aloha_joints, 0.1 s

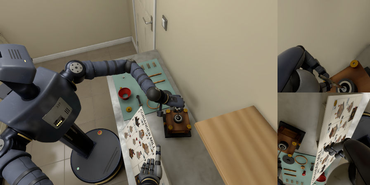R joints 89 14 -61 49 -72 97 -62, 623 8 374, -24 94 -24, 1 -25 -97, 96, tips 15 -12 123, 21 106 124, 4 106 125, -13 107 122, -28 104 102. L joints 58 49 -54 101 26 -83 65, 642 324 210, 19 10 -98, -88 -42 -22, 0, tips 15 -36 124, 16 -55 126, 6 -44 65, -10 -43 57, -22 -41 52. Torso joints 760. Base. Camera 660 -136 1019, -29 50 -82, 91 41 -7
[1.013, 0.861, -0.939, 1.754, 0.459, -1.448, 1.132, 0.00, 0.015, -0.036, 0.124, 0.016, -0.055, 0.126, 0.006, -0.044, 0.065, -0.010, -0.043, 0.057, -0.022, -0.041, 0.052, 1.550, 0.246, -1.072, 0.858, -1.257, 1.699, -1.083, 1.00, 0.015, -0.012, 0.123, 0.021, 0.106, 0.124, 0.004, 0.106, 0.125, -0.013, 0.107, 0.122, -0.028, 0.104, 0.102, 0.760, 0.000, 0.000, 0.000]

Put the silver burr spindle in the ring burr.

[1.027, 0.849, -0.929, 1.710, 0.504, -1.446, 1.102, 0.00, 0.016, -0.043, 0.122, 0.017, -0.047, 0.123, 0.006, -0.044, 0.065, -0.010, -0.042, 0.057, -0.021, -0.041, 0.053, 1.549, 0.247, -1.072, 0.858, -1.257, 1.699, -1.084, 1.00, 0.015, -0.012, 0.123, 0.021, 0.106, 0.124, 0.004, 0.106, 0.125, -0.013, 0.107, 0.122, -0.028, 0.104, 0.102, 0.760, 0.000, 0.000, 0.000]
